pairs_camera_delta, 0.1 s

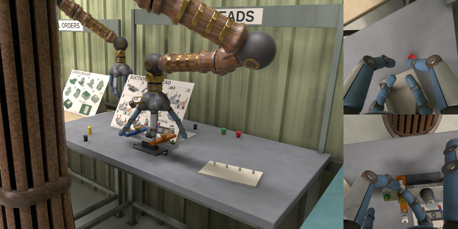R -70 82 1246, -3 96 26, 0 -26 96, 12, tips 0 -15 163, 131 0 170, 0 17 163, -121 0 175. L -293 -119 1812, -3 96 26, 30 -24 92, 42, tips 0 31 179, 31 0 178, 0 -30 179, -30 0 179. Base. Camera 507, 3 -96 -26

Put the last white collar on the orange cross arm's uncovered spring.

R: position x=-1 y=+0 z=-1 rotation rx=+0.0 ry=+0.1 rz=+0.0 grip=-12 thumb thumb_x=+0 thumb_y=+1 thumb_z=+0 index index_x=+2 index_y=+0 index_z=-1 middle middle_x=+0 middle_y=-2 middle_z=-1 ring ring_x=+0 ring_y=+0 ring_z=+0 | L: position x=+0 y=+0 z=+0 rotation rx=+0.0 ry=+0.0 rz=+0.1 thumb thumb_x=+0 thumb_y=+0 thumb_z=+0 index index_x=+0 index_y=-1 index_z=+0 middle middle_x=+0 middle_y=+0 middle_z=+0 ring ring_x=+0 ring_y=+0 ring_z=+0 | base forward=+0 left=+0 turn_left=+0.0
